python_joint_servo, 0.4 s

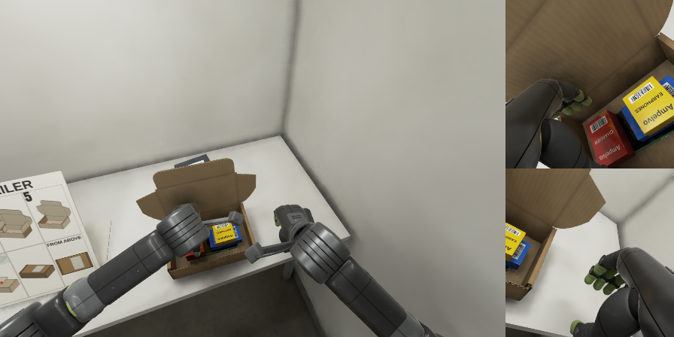R joints 6 21 -36 136 -8 -92 40, 356 -119 122, 14 0 -99, 99 1 14, 49, tips 15 15 124, 21 79 125, 4 79 125, -12 79 121, -28 82 109. L joints 31 25 -57 118 4 -102 64, 403 104 88, -1 9 -100, -99 -16 0, 89, tips 15 5 124, 21 -99 126, 4 -99 125, -12 -99 121, -28 -99 105. Torso joints 388. Base. Head -7 46. Camera 71 -10 661, 69 -8 -72, -12 -99 0
right.servo_j([0.105, 0.375, -0.631, 2.366, -0.142, -1.612, 0.695])
right.gripper.move(0.049)
right.move_thumb(0.015, 0.015, 0.124)
right.move_index(0.021, 0.079, 0.125)
right.move_middle(0.004, 0.079, 0.125)
right.move_ring(-0.012, 0.079, 0.121)
right.move_little(-0.028, 0.082, 0.109)
left.servo_j([0.544, 0.439, -0.991, 2.053, 0.072, -1.778, 1.124])
left.gripper.move(0.089)
left.move_thumb(0.015, 0.005, 0.124)
left.move_index(0.021, -0.099, 0.126)
left.move_middle(0.004, -0.099, 0.125)
left.move_ring(-0.012, -0.099, 0.121)
left.move_little(-0.028, -0.099, 0.105)
torso.move(0.388)
base.move(0.000, 0.000, 0.000)
head.move(-0.120, 0.798)

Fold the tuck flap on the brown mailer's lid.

right.gripper.move(0.050)
left.servo_j([0.572, 0.432, -0.977, 2.087, 0.099, -1.837, 1.113])
left.move_thumb(0.014, 0.005, 0.124)
left.move_index(0.021, -0.098, 0.126)
left.move_ring(-0.012, -0.100, 0.121)
left.move_little(-0.027, -0.099, 0.105)
head.move(-0.122, 0.798)
